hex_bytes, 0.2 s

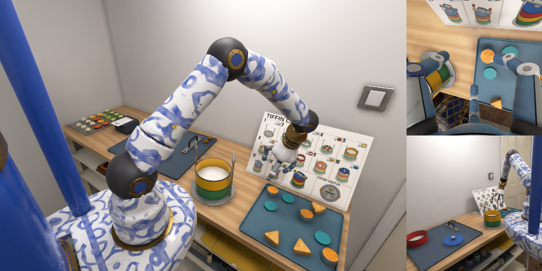R 276 510 630, -14 95 27, 45 30 -84, 84, tips 0 -56 147, 40 23 147, -41 24 147. Base. Camera 648, 0 50 87, 100 0 0

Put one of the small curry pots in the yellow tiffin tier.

8308839D18368008817C38008408018038088007FA7FC800800800800
